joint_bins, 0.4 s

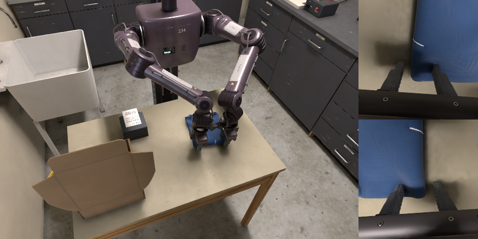R joints 100 2 -124 68 -63 29 75, 528 -18 827, -13 2 -99, 98 -12 -13, 50. L joints 100 13 -124 70 -68 25 50, 546 114 827, -13 2 -99, -98 12 13, 49. Torso joints 682. Base. Camera 1152 -325 1759, -64 22 -74, 32 95 0

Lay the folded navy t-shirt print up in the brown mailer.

125 127 127 125 130 127 127 115 125 127 127 126 130 127 128 114 128 128 128 128
